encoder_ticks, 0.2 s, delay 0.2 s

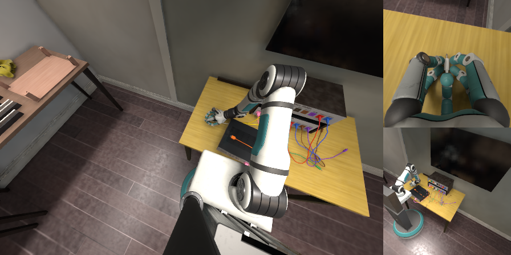R joints -11 58 107 76 48 -17, 475 265 776, -15 71 -69, 70 -42 -58, 22, tips 0 -22 146, 22 -7 147, 9 11 147, 12 -17 93, -14 -6 147. Torso joints 714. Base. Camera -2 210 1637, 39 16 -91, 37 -93 0
1924,2713,3266,2907,2596,1856,22,0,-22,146,22,-7,147,9,11,147,12,-17,93,-14,-6,147,714,0,0,2048

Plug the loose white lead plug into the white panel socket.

1921,2717,3263,2909,2593,1858,24,0,-22,146,21,-7,146,11,14,146,12,-17,94,-15,-5,146,713,0,0,2048
